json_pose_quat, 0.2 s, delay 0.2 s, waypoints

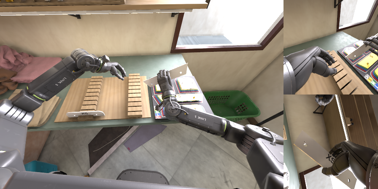R 585 -79 171, 93 -21 -31, 38 55 75, 45, tips 13 10 104, 18 68 105, 3 68 105, -10 68 102, -23 64 92. L 554 137 192, -12 -59 -80, -99 7 10, 14, tips 12 -26 105, 20 -53 105, 6 -53 105, -8 -35 54, -18 -33 48. Base. Head 4 51. Camera 130 6 582, 63 5 -78, 8 -100 0
{"right": {"position": [0.585, -0.079, 0.171], "rotation": [0.551, 0.433, 0.685, 0.198], "gripper": 0.045, "thumb": [0.013, 0.010, 0.104], "index": [0.018, 0.068, 0.105], "middle": [0.003, 0.068, 0.105], "ring": [-0.010, 0.068, 0.102], "little": [-0.023, 0.064, 0.092]}, "left": {"position": [0.554, 0.137, 0.192], "rotation": [0.263, 0.659, -0.682, 0.178], "gripper": 0.014, "thumb": [0.012, -0.026, 0.105], "index": [0.020, -0.053, 0.105], "middle": [0.006, -0.053, 0.105], "ring": [-0.008, -0.035, 0.054], "little": [-0.018, -0.033, 0.048]}, "base": [0.000, 0.000, 0.000], "head": [0.076, 0.890]}

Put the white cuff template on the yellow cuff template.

{"right": {"position": [0.583, -0.111, 0.154], "rotation": [0.419, 0.500, 0.739, 0.169], "gripper": 0.030, "thumb": [0.013, 0.025, 0.102], "index": [0.018, 0.062, 0.104], "middle": [0.003, 0.062, 0.104], "ring": [-0.011, 0.066, 0.102]}, "left": {"position": [0.498, 0.238, 0.171], "rotation": [0.190, 0.693, -0.680, 0.144], "thumb": [0.013, -0.025, 0.105], "index": [0.020, -0.052, 0.105], "middle": [0.006, -0.054, 0.105], "ring": [-0.008, -0.034, 0.055]}, "head": [0.078, 0.890]}
